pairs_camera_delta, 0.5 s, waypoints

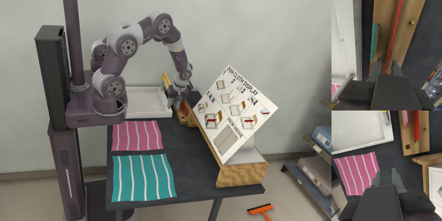R 37 -23 1247, -22 71 67, 96 6 26, 30. L 101 -71 1512, -9 85 52, 98 -3 21, 30. Base. Camera 767, 9 -85 -52

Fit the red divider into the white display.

R: position x=+0 y=+0 z=+0 | L: position x=+0 y=-1 z=-1 grip=-30 | base forward=+0 left=+0 turn_left=+0.0
